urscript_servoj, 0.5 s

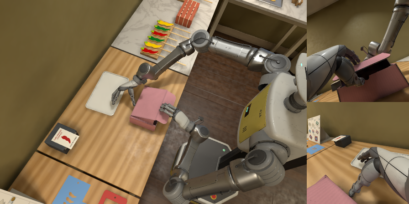R joints 72 33 -104 67 6 8 137, 735 38 58, -20 64 -74, 95 31 0, 104, tips 9 -8 133, 25 112 135, 7 112 136, -11 113 131. L joints 35 31 -94 111 -66 -90 112, 494 3 110, 84 -23 -49, -51 -3 -86, 55, tips 13 -15 134, 25 -86 135, 7 -86 135, -12 -87 131. Torso joints 740. Base. Camera 469 557 1145, 9 -48 -87, -92 -37 11
servoj([1.2606, 0.5768, -1.8118, 1.1681, 0.0980, 0.1453, 2.3906]) # right
rq_move(0) # right
set_thumb([0.009, -0.008, 0.133]) # right
set_index([0.025, 0.112, 0.135]) # right
set_middle([0.007, 0.112, 0.136]) # right
set_ring([-0.011, 0.113, 0.131]) # right
servoj([0.6171, 0.5480, -1.6363, 1.9445, -1.1432, -1.5623, 1.9507]) # left
rq_move(121) # left
set_thumb([0.013, -0.015, 0.134]) # left
set_index([0.025, -0.086, 0.135]) # left
set_middle([0.007, -0.086, 0.135]) # left
set_ring([-0.012, -0.087, 0.131]) # left
set_torso([0.740])
set_base([0.000, 0.000, 0.0000])

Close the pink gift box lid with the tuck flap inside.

servoj([1.2612, 0.5782, -1.8129, 1.1714, 0.0982, 0.1443, 2.3925]) # right
set_thumb([0.008, -0.015, 0.131]) # right
servoj([0.6418, 0.5891, -1.5979, 2.0565, -1.0344, -1.5160, 1.8994]) # left
rq_move(118) # left
set_thumb([0.012, -0.015, 0.134]) # left
set_middle([0.006, -0.090, 0.136]) # left
set_ring([-0.011, -0.087, 0.131]) # left
set_base([0.000, 0.000, -0.0002])
